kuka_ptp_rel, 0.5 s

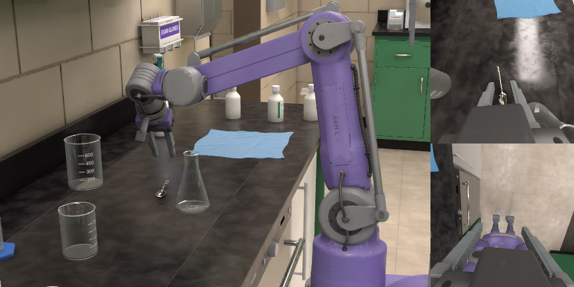R joints -34 13 43 -4 84 34, 348 40 369, 0 0 -100, 0 -100 0, 80. L joints 86 10 110 41 83 -81, 152 652 111, 56 7 -83, 13 -99 0, 32. Torso joints 299. Camera -1242 85 578, 91 28 -29, 29 -96 -2

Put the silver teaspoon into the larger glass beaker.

R: PTP_REL {A1 -0.08, A2 0.06, A3 -0.01, A4 -0.03, A5 0.02, A6 0.09}
L: PTP_REL {A1 -0.19, A2 1.64, A3 2.78, A4 1.21, A5 -0.67, A6 0.34}
